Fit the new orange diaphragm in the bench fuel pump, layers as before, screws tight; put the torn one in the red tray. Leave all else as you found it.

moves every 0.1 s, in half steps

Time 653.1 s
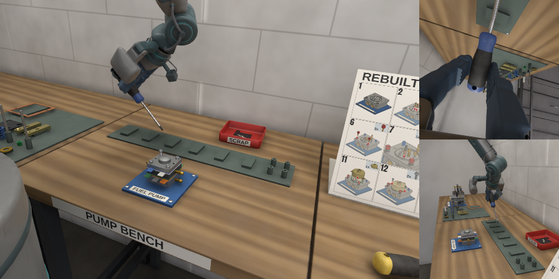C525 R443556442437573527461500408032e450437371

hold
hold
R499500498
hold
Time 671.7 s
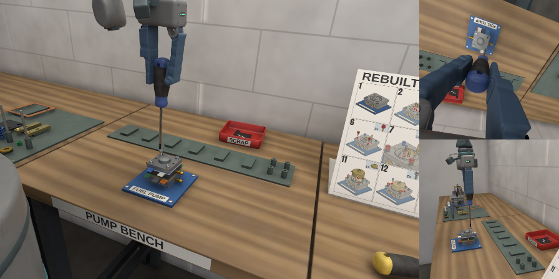C525 R475537393500600500408500539031e430410334

hold
R502502499
R500502500
R500504500
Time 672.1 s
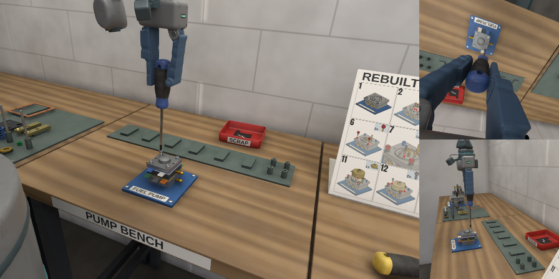C525 R475537393500600500408500539031e431411335

R499502498
R499502498
R501504497
hold
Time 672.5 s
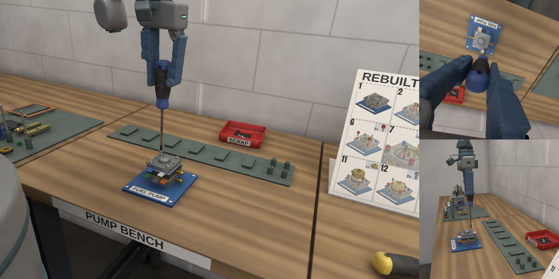C525 R475538393500600500408500539031e431411335

R503504497
hold
R502504495
hold
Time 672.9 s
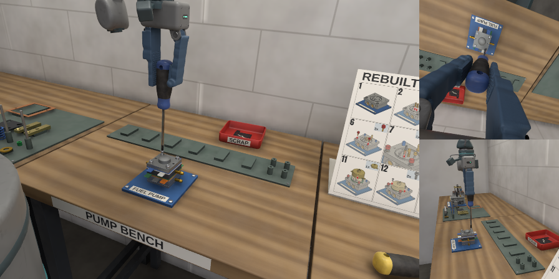C525 R476538393500600500408500539031e431411335

R500504496
R501504497
hold
hold
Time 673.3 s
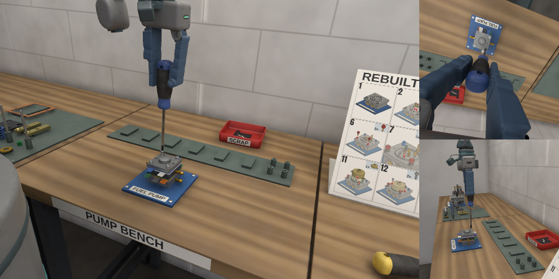C525 R476538393499600500408499539031e432411335

hold
R498502496
R497498497
R495496498
R493492499
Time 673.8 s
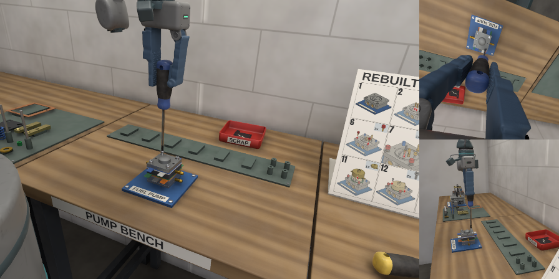C525 R476538393500600500408500539031e431411335

R488490503
R484494504
R484502504
R488508503
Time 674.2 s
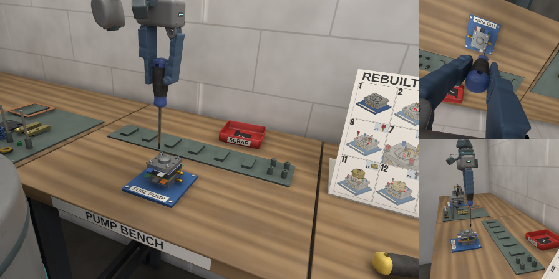C525 R474537394500600500408500539031e430410335

R494512500
R497512497
R500508496
R503502497
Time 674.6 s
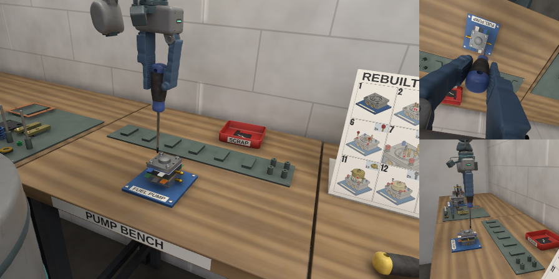C525 R473540394500600500408500539031e431411336

R503498497
R503496497
hold
R503496497
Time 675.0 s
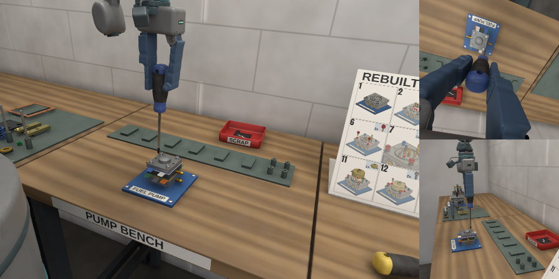C525 R474540394499600501408499539031e432411336

R503498497
R505498496
hold
hold
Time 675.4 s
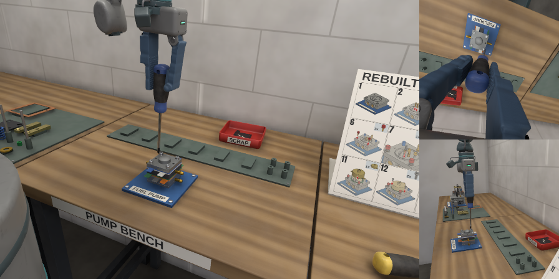C525 R474540393498600501408498539031e432411336

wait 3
R499498498
R497496499
R493492499498498494500
R491486499498490496500
